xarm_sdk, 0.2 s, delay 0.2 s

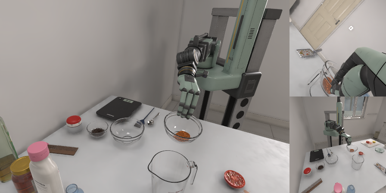R 471 514 188, 28 30 -91, 32 86 39, 0, tips 17 42 123, 20 55 125, 3 52 125, -12 54 121. Camera 780 931 499, -31 -84 -45, -94 33 4
arm.set_servo_cartesian([471.4, 514.1, 187.7, 157.0, 8.4, 156.0])
arm.set_gripper_position(0)
arm.move_thumb(17.0, 41.8, 123.4)
arm.move_index(19.8, 55.3, 125.5)
arm.move_middle(2.5, 51.7, 124.9)
arm.move_ring(-12.2, 54.4, 120.7)

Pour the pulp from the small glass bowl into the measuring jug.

arm.set_servo_cartesian([570.4, 520.4, 205.3, 156.2, 15.2, 143.2])
arm.move_thumb(16.0, 74.7, 104.4)
arm.move_index(19.4, 30.0, 112.2)
arm.move_middle(5.3, 41.3, 119.1)
arm.move_ring(-11.7, 50.1, 118.8)
